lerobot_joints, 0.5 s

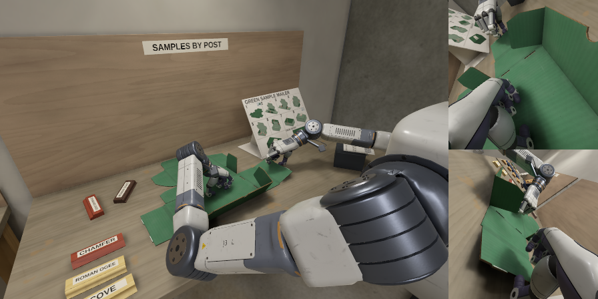R joints 50 44 -54 87 106 -49 -68, 601 -129 27, 29 32 -90, 11 93 36, 29, tips 16 16 107, 16 77 108, 6 44 74, -10 41 66, -21 39 59. L joints 47 26 -35 78 73 -85 -53, 595 143 -3, 2 3 -100, -15 99 3, 24, tips 13 -19 106, 17 -74 105, 6 -44 73, -10 -41 65, -21 -39 58. Torso joints 670. Base. Camera -16 465 508, 78 -45 -43, -52 -86 -5
{"right_j1.pos": 50.3, "right_j2.pos": 44.1, "right_j3.pos": -54.4, "right_j4.pos": 87.0, "right_j5.pos": 105.9, "right_j6.pos": -48.7, "right_j7.pos": -68.2, "right_grip.pos": 30, "right_thumb_x.pos": 15.8, "right_thumb_y.pos": 16.5, "right_thumb_z.pos": 106.7, "right_index_x.pos": 16.1, "right_index_y.pos": 76.9, "right_index_z.pos": 107.5, "right_middle_x.pos": 6.3, "right_middle_y.pos": 43.8, "right_middle_z.pos": 74.3, "right_ring_x.pos": -9.7, "right_ring_y.pos": 40.6, "right_ring_z.pos": 66.0, "right_little_x.pos": -21.2, "right_little_y.pos": 39.3, "right_little_z.pos": 59.4, "left_j1.pos": 47.3, "left_j2.pos": 26.2, "left_j3.pos": -35.0, "left_j4.pos": 77.9, "left_j5.pos": 72.5, "left_j6.pos": -85.3, "left_j7.pos": -53.1, "left_grip.pos": 25, "left_thumb_x.pos": 12.5, "left_thumb_y.pos": -19.4, "left_thumb_z.pos": 105.8, "left_index_x.pos": 17.5, "left_index_y.pos": -73.8, "left_index_z.pos": 104.7, "left_middle_x.pos": 6.0, "left_middle_y.pos": -43.6, "left_middle_z.pos": 72.8, "left_ring_x.pos": -9.5, "left_ring_y.pos": -40.6, "left_ring_z.pos": 65.2, "left_little_x.pos": -21.2, "left_little_y.pos": -39.0, "left_little_z.pos": 58.3, "t1.pos": 669.9, "forward.pos": 0.0, "left.pos": 0.0, "turn_left.pos": 0.0}

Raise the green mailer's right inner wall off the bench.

{"right_j1.pos": 54.5, "right_j2.pos": 43.4, "right_j3.pos": -57.0, "right_j4.pos": 88.9, "right_j5.pos": 104.5, "right_j6.pos": -48.0, "right_j7.pos": -62.4, "right_grip.pos": 27, "right_thumb_x.pos": 17.6, "right_thumb_y.pos": 18.9, "right_thumb_z.pos": 105.6, "right_index_x.pos": 15.6, "right_index_y.pos": 77.2, "right_index_z.pos": 107.6, "right_middle_x.pos": 6.3, "right_middle_y.pos": 43.7, "right_middle_z.pos": 74.3, "right_ring_x.pos": -9.7, "right_ring_y.pos": 40.6, "right_ring_z.pos": 66.1, "right_little_x.pos": -21.0, "right_little_y.pos": 39.3, "right_little_z.pos": 59.5, "left_j1.pos": 46.4, "left_j2.pos": 25.7, "left_j3.pos": -35.5, "left_j4.pos": 75.6, "left_j5.pos": 72.4, "left_j6.pos": -84.5, "left_j7.pos": -54.6, "left_grip.pos": 28, "left_thumb_x.pos": 16.3, "left_thumb_y.pos": -17.4, "left_thumb_z.pos": 106.8, "left_index_x.pos": 16.6, "left_index_y.pos": -75.6, "left_index_z.pos": 107.5, "left_middle_x.pos": 6.0, "left_middle_y.pos": -43.6, "left_middle_z.pos": 72.9, "left_ring_x.pos": -9.6, "left_ring_y.pos": -40.7, "left_ring_z.pos": 64.9, "left_little_x.pos": -20.6, "left_little_y.pos": -39.0, "left_little_z.pos": 57.5, "t1.pos": 668.2, "forward.pos": 0.0, "left.pos": -0.1, "turn_left.pos": 0.0}
